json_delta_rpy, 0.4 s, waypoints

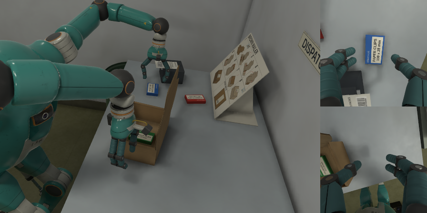R 480 -113 938, 13 -2 -99, -17 -99 0, 50, tips 0 -34 145, 12 33 146, -12 33 146. L 427 465 877, 3 -15 -99, -98 -21 0, 74, tips 0 46 145, 12 -45 147, -12 -45 146. Base. Camera 635 -673 1537, -12 81 -58, 97 22 12

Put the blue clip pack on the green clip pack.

{"right": {"position": {"x": 0.4, "y": -0.1, "z": -1.0}, "thumb": {"thumb_x": 0.0, "thumb_y": -1.0, "thumb_z": -0.2}, "index": {"index_x": 0.0, "index_y": 0.2, "index_z": 0.0}, "middle": {"middle_x": 0.0, "middle_y": -0.8, "middle_z": 0.4}}, "left": {"position": {"x": 0.0, "y": 0.0, "z": -46.0}, "rotation": {"roll": 0.1, "pitch": 0.0, "yaw": 0.2}, "grip": 0.46, "thumb": {"thumb_x": 0.0, "thumb_y": -7.1, "thumb_z": 0.0}, "index": {"index_x": 0.0, "index_y": 7.9, "index_z": 0.0}, "middle": {"middle_x": 0.0, "middle_y": 7.9, "middle_z": 0.0}}, "base": {"forward": -0.1, "left": 0.0, "turn_left": 0.0}}
